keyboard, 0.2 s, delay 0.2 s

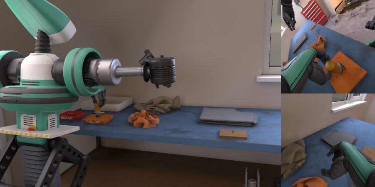R 114 220 1434, -8 82 57, 99 0 14, 26, tips 15 18 124, 15 75 125, 6 43 74, -10 40 66, -21 39 60. L -263 333 1530, 3 100 0, -82 2 57, 25, tips 8 -29 122, 24 -72 125, 7 -67 124, -10 -42 60, -21 -39 55. Base. Camera 429, -1 18 98, 100 4 0

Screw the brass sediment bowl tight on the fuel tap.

R> x1 L> z23 thumb -3 -4 0 ring 0 0 2 little 0 0 1
